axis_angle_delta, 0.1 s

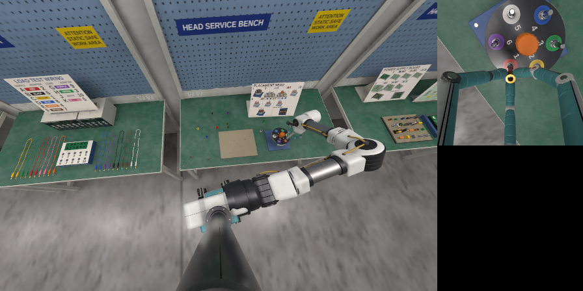R 332 -664 152, 1 0 -100, 36 -93 1, 10, tips 0 -11 199, 9 6 199, -10 6 199. Base. Camera 28 -28 1180, 35 -9 -93, -26 -96 -1

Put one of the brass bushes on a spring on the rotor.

position: 0.0 -0.2 -0.4; rotation: -0.73 0.36 -0.58 0.6; gripper: 0.0; thumb: 0.0 0.7 -0.2; index: -1.0 -0.5 -0.4; middle: 1.0 -0.5 -0.4
base: 0.0 0.0 0.0
